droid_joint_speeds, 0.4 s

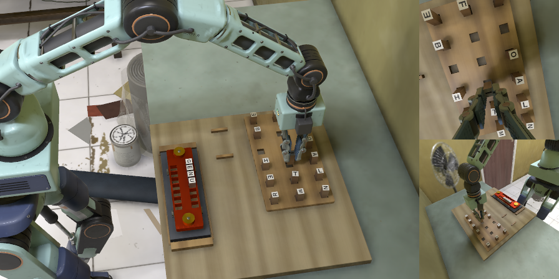R joints 10 53 11 76 -11 52 -86, 633 -35 81, 0 0 -100, 100 0 0, 14. Torso joints 409. Base. Camera 324 -823 1162, 9 62 -78, 99 -15 0

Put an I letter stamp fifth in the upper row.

[0.07, -0.31, 0.03, 0.26, 0.03, 0.06, -0.03, 1.00, 0.000, 0.000, 0.000, 0.000]
